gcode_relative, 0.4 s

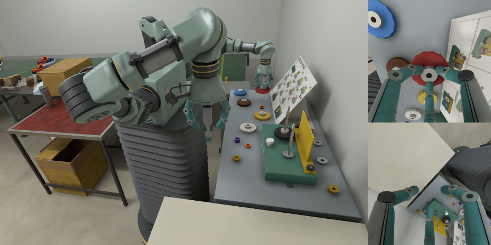R 380 -356 404, 0 0 -100, -34 94 0, 52, tips 0 -34 146, 30 17 146, -29 17 146. L 427 585 109, 0 0 -100, 76 65 0, 29, tips 0 22 146, 20 -11 146, -19 -11 146. Base. Camera 541 -806 736, -38 75 -54, 91 39 -10

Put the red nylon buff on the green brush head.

T1 G91 G1 X0.1 Y-0.4 Z-0.1 A0.0 B0.0 C0.0 S51.4
T2 G91 G1 X25.8 Y-83.1 Z36.7 A-0.3 B0.1 C-11.6 S13.7
